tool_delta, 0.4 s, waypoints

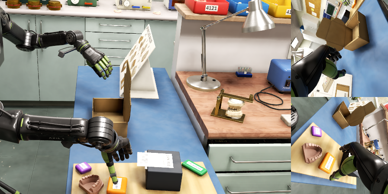R -36 684 918, 28 96 0, 3 -1 100, 96, tips 15 -9 124, 21 103 125, 4 103 125, -12 103 122, -28 99 105. L -151 651 1569, 52 86 4, -50 27 82, 42, tips 15 -18 124, 21 -75 125, 4 -75 125, -13 -76 121, -28 -78 109. Base. Camera 778, 3 43 90, 100 -8 0

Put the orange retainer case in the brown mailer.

R518495560500516501500t500501500i500500500m500500500r500500500l499503498 L500500500500500500499t500501499i500501500m500500500r500500500l501500499 B500500500
